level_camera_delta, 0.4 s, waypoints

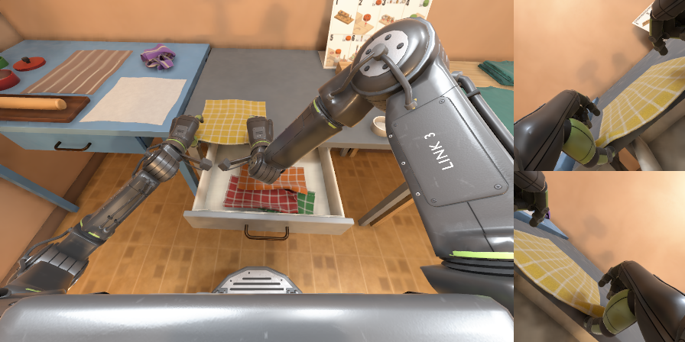R -5 444 476, 2 74 67, -12 -67 74, 37, tips 15 11 125, 15 83 126, 6 43 74, -10 40 66, -21 39 60. L -194 446 482, 3 74 67, -17 66 -73, 38, tips 15 -10 124, 15 -83 125, 6 -44 74, -10 -41 66, -21 -39 60. Base. Head 0 54. Camera 1309, 0 82 58, 100 0 0

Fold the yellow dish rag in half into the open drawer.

R500501494500500500491t500506500i500495500m500500500r500499500l500500500 L500500498500500500491t500494500i500505500r500500500l500501500 B500500500 E501500
